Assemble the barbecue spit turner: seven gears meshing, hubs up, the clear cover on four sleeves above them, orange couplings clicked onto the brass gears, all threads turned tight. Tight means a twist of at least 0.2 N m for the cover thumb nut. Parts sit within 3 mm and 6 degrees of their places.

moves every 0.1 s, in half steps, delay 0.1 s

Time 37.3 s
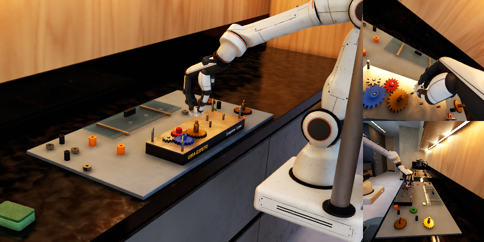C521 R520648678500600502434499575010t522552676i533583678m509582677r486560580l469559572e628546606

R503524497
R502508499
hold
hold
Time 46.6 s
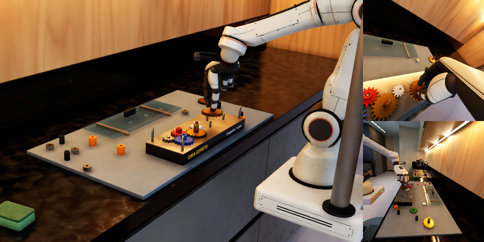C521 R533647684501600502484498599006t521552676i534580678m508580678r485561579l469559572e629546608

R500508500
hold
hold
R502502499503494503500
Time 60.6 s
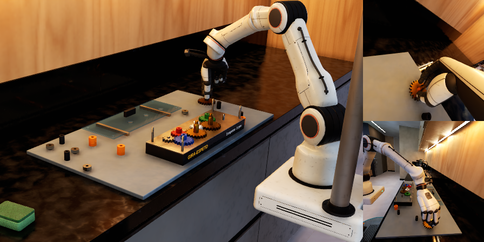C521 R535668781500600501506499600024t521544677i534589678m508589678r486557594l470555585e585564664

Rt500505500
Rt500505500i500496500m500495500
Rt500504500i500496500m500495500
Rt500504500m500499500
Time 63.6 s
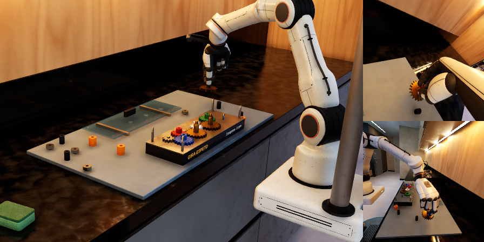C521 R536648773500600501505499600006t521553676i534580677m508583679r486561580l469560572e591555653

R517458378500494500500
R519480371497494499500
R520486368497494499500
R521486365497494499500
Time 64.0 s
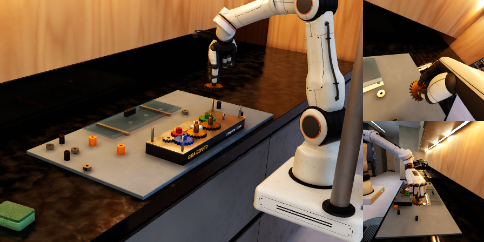C521 R540642746500600503501497600006t521553676i534579677m509582678r486561580l469560572e602546631

R522486367496494500500
R520486370
R520488368495496498500
R518502379495494498500
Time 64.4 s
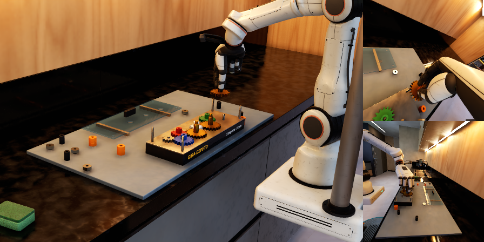C521 R544639718500600503498497600006t521553676i534579677m509582678r486561580l469560572e617545611

R514530402
R508548439495496498500
R504548473
R502532493496500500500
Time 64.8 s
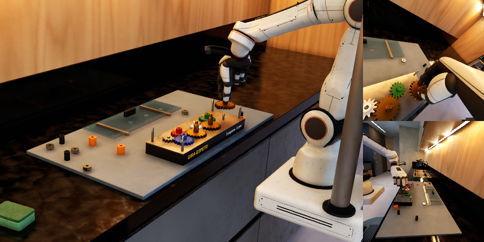C521 R546647703501600502495498600006t521553676i534579677m509582678r486561580l469560572e625546605

R500516500
hold
hold
hold
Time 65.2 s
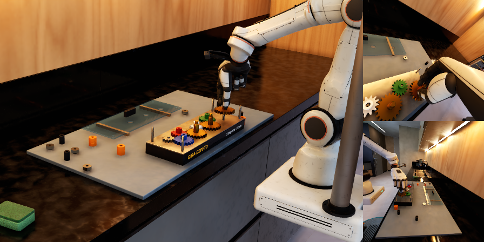C521 R546650703500600501495499600006t521553676i534579677m509582678r486561580l469560572e624546606

hold
hold
R500498500
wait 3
R502506499503506501500
R501512497507512502500
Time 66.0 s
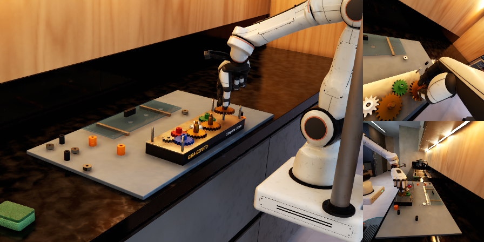C521 R546650703500600502497498600006t521553676i534579677m509582678r486561580l469560572e623546606

R499518496
R499520498
R500526500
R501528502
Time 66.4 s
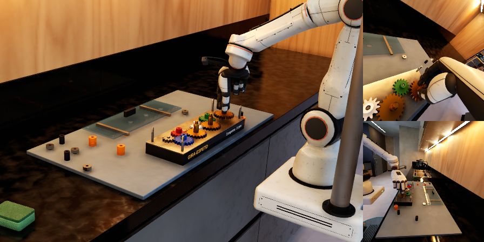C521 R546655703500600504501496600006t521553676i534579677m509582678r486561580l469560572e622545608

R500518500
R502504499i499495498
hold
hold
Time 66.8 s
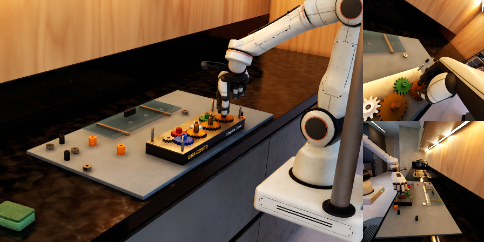C521 R546658703500600504500496600006t521553676i534579677m509582678r486561580l469560572e621545609

R502504499t500508498i499498500m500495498
Rt499500500i499500500m500499500
R503500501t500499500i500501500m500501500
R503494501t500498500i500501500m500502500
R502478499t500498500i500502500m500502500
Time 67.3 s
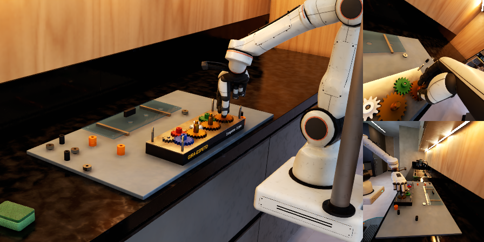C521 R546657703500600504500496600011t521551677i534581678m509584679r486561580l469560572e621545609

R503458503t500498500i500502500m500503500
R511436517500502500500t500494500i500507500m500505500r500497504l501498504
R523426538500508500500r500496505l500498504
R539452562498536501500r500498508l501497508
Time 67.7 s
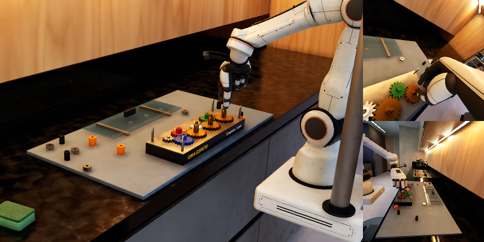C521 R548645707500600504503496600021t521546677i534587678m509589679r486558583l469558575e624546606

R549492582496566501500r500499505l500499505
R557526596496576500500m500500499l500500505
R561540603497574499500r500500503l500500502
R556548590499562498500r500500503l501500502
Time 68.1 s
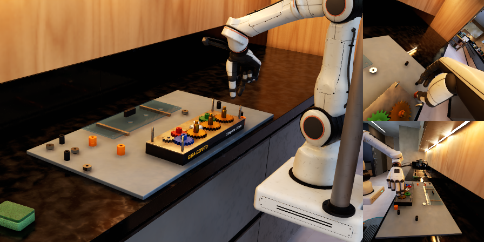C521 R560648726499600500552500586023t521544677i534589678m509589678r486557589l469557581e609545620

R541550566501546497500r500500503l501500502
R523548536501524497500r500500503l501500502
R510544515r500500503l500499502
R503524503503502497500
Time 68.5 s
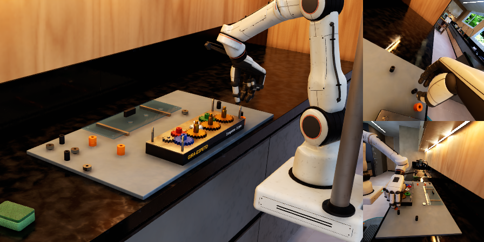C521 R566658736500600499568501573024t521544677i534589678m509589678r486557593l470556584e601547633

R502508499l501499501
R501500497502500499500t501500500
Rl501500500
R501502497
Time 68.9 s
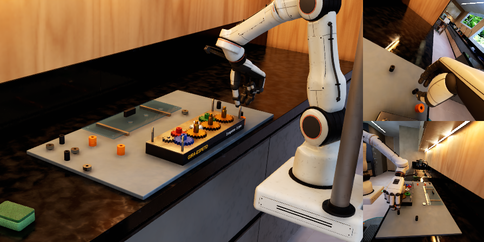C521 R566659736501600500569499573024t521544677i534589678m509589678r486557594l470555585e600547633

R502512499
R502524499
R502536499
R502538499
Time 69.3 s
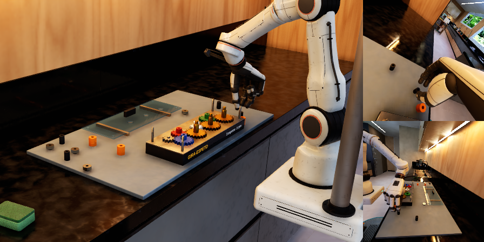C521 R566664736501600500569499573024t521544677i534589678m509589678r486557594l470556585e599548635

R502536499
R502528499
R501516497
hold
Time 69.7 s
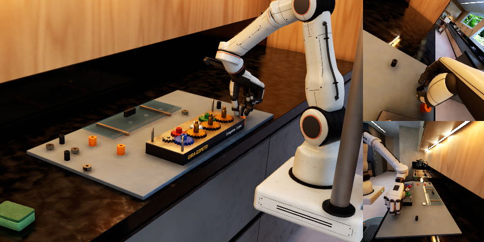C521 R566670736501600500569499573024t521544677i534589678m509589678r486557594l470556585e597549638

hold
R502498499t500503500i500498500m500498500
Rt500505500i500496500m500496500
Rt500505500i500496500m500496500
Rt500505500i500495500m500496500
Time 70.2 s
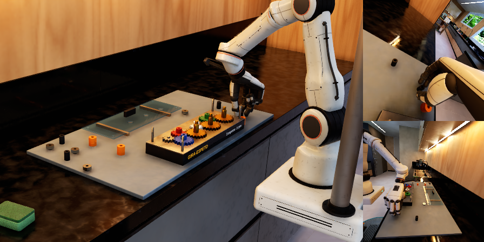C521 R566670736501600501569499573018t522547677i534586678m509587678r486557594l470556585e597549638

Rt500504500i500495500m500496500
Rt500504500i500495500m500496500
Rt499500500i500495500m500495500
Rt500502499i499499500m500500499
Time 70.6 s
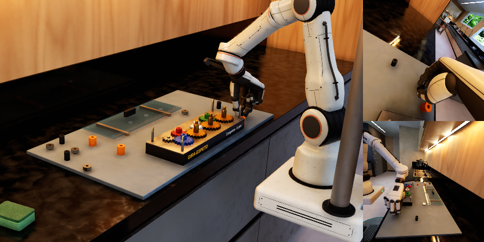C521 R566670736501600501569499573010t522551677i534581678m509583678r486557594l470556585e597549638

Rt500506498i499499499m500499499r500500498l500500499
Rt501511497i499498499m500498499r500500496l500500496
Rt501511497i499496498m500496499r500500496l501500496
Ri499495498m500495498r500500496l501501496
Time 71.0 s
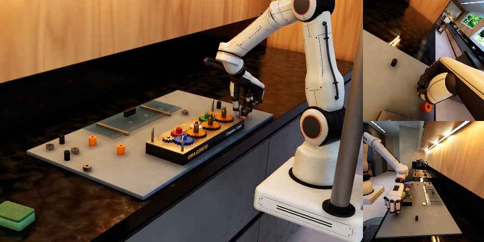C521 R566670736501600501569499573008t521552676i534581678m509583678r486557591l470556582e597549638

Rr500500496l501501496
Rr500500496
Rr500501496l500501497
R502496499r499501496l500501497
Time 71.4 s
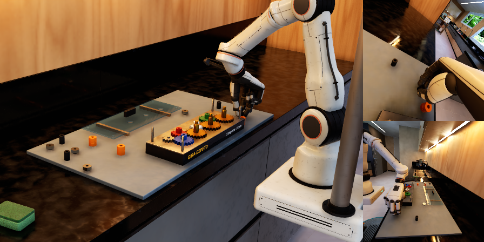C521 R566670736501600501569499573008t521553676i534581678m509582678r486557586l470557578e597549638

R501480497
R500458496r499501496l500501497
R499428486
R495412470500496500500
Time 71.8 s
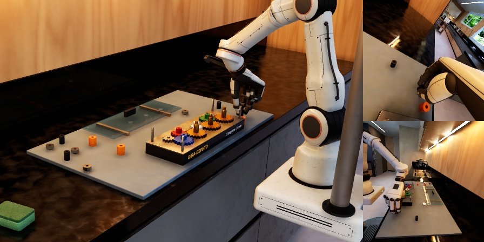C521 R566664735501600501569499573008t521553676i534581678m509582678r486558582l469558574e600547633

R492418445500474500500r500502498l500501499
R488430425498450501500
R488446414498442501500
R486460415500448500500
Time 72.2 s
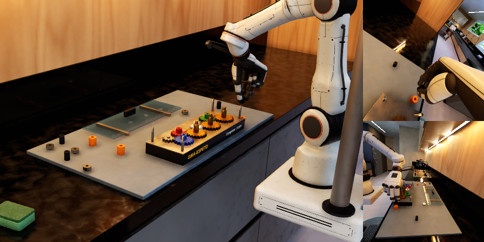C521 R564648723500600501550499587008t521553676i534581678m509582678r486560580l469559573e614544614

R490474429500458500500
R491484450498472501500
R495492472496484500500
hold
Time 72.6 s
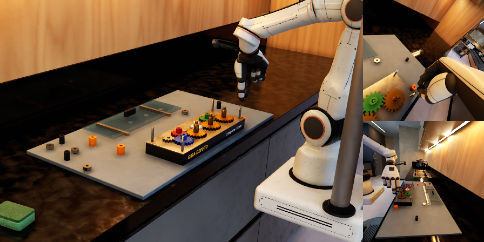C521 R562642709500600502524498597008t521553676i534581678m509582678r486560580l469559573e625546602

hold
hold
R497514499
R497524497
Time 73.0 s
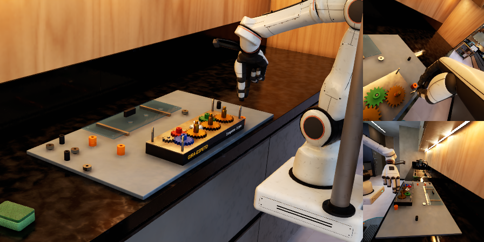C521 R562643709500600501523499597008t521553676i534581678m509582678r486560580l469559573e625546603

R500524500
R501518504
R501518502
R502522499
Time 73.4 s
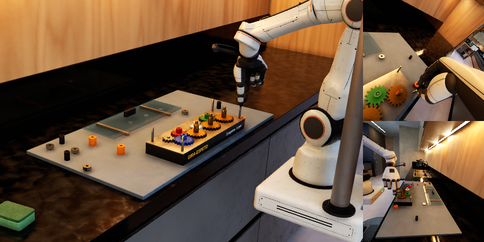C521 R561648709501600500523500597008t521553676i534581678m509582678r486560580l469559573e623546605

R502534499501500502500
R500546500
R500548500
R500540500
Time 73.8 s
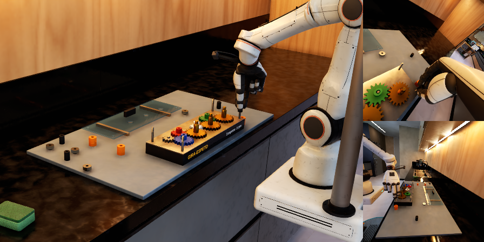C521 R561656709500600500523500597008t521552676i534581678m509582678r486560580l469559573e620545607

R502522499
hold
R500500500
hold
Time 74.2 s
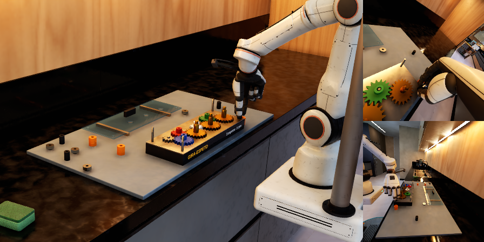C521 R561660709500600500523500597007t521552676i534580678m509582677r486560580l469559573e619545609

Rt501507498i500497499r500501500
R502502499t500502500i500499500m500499500
Rt500499500i500501500m500501500r500499500
R501498502t500499500i500502500m500502500r500499500
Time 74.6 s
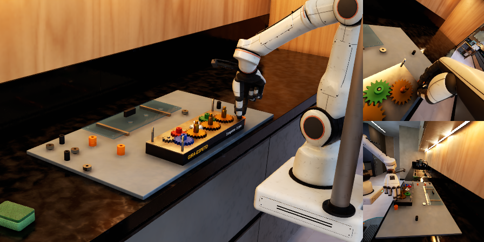C521 R561660709500600501523499597009t522552677i534581678m509582677r486561580l469559573e619545609

R500492500t500498500i500502500m500502500
R500478500t500498500i500503500m500503500
R501458502t500494500i500506500m500506500r500500502l500499502
R500434511m500505500r500497504l500500504
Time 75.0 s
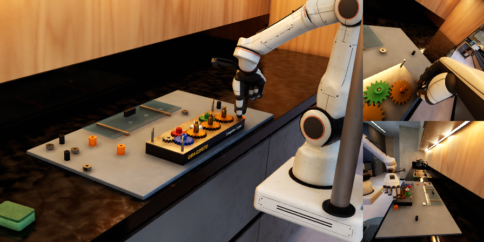C521 R561657709500600501523499597014t521549677i534584678m509585677r486559580l469559573e621545607

R493416526500502500500m500503500r500498508l501497507
R483440560499514498500l501499504
R474474594497528499500i500501500r500500504l502497505
R471514612497534499500t500499500r500500503l501498504
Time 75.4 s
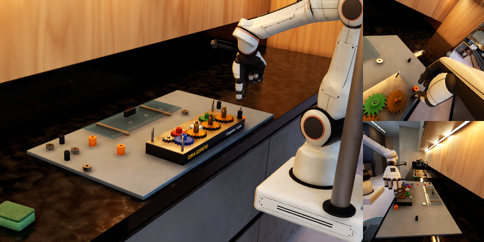C521 R559643718500600501530499595023t521544677i534588678m509589677r486557588l469557579e615544614

R471534612500532500500r500500503l501498504
R469544613502532499500r500500503
R469546615504530499500r500500503l500500502
R471544608504528500500r500500503
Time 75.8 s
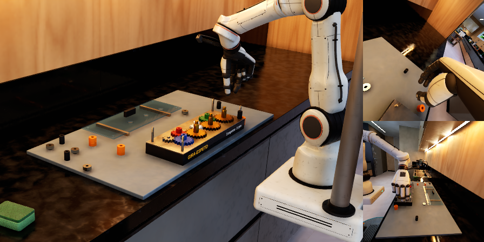C521 R552650742500600499552501585024t521544677i534589678m509589677r486557591l470555583e595549638

R476540599504526500500
R480530576504522500500
R487522554504516500500
R493512531504508500500
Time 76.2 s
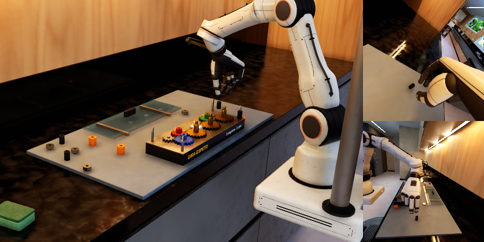C521 R547658761500600499567500574024t521544677i534589678m509589677r486557594l470555584e584559655

R498504511503502501500
hold
hold
hold
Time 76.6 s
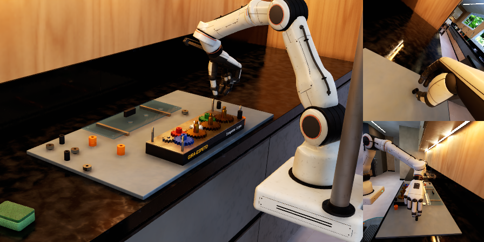C521 R546659764500600500569500573024t521544677i534589678m509589677r486557594l470555584e584560657

hold
hold
R501496497
hold
hold
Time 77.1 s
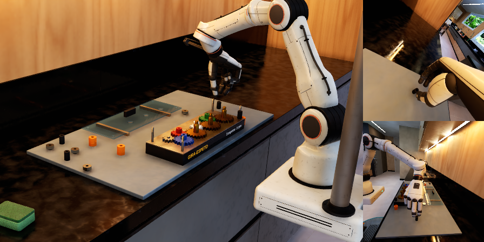C521 R546659764500600500569500573024t521544677i534589678m509589677r486557594l470555584e584560656

hold
R502512499
R502526499
R504536499
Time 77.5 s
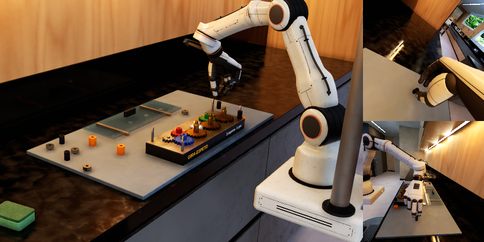C521 R546662764500600500569500573024t521544677i534589678m509589677r486557594l470555584e583560657

R504538499
R504534499
R501528497
R501514497
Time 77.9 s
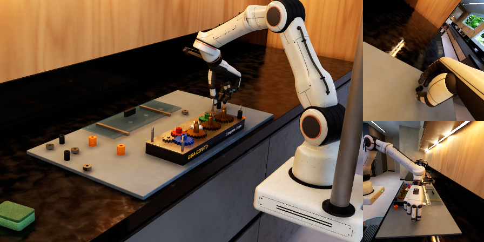C521 R547670764500600500569500573024t521544677i534589678m509589677r486557594l470555584e582562659

hold
hold
Rt500503500i500498500m500498500
Rt500506500i500496500m500496500
hold
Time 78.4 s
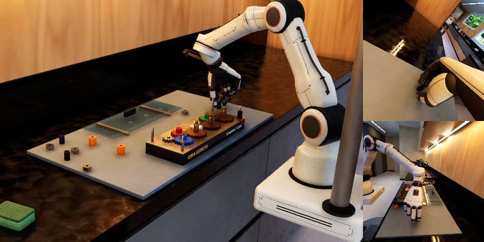C521 R547670764500600500569500573022t521545677i534588678m509588678r486557594l470555584e582562659

Rt500505500i500496500m500496500
Rt500505500i500496500m500496500
Rt500505500i500496500m500496500
Rt500502500i500495500m500496500
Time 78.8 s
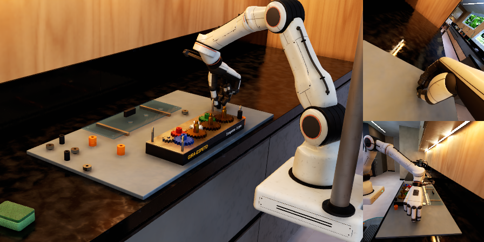C521 R547670764500600500569500573011t521551677i534583678m509583678r486557594l470555584e582562659

Ri499500500m499500500
Rt501506498i499499499m500499499r500500499l500501499
Rt501510497i499498499m500498499r500500496l501501497
Rt501511496i499495498m500496498l501501496
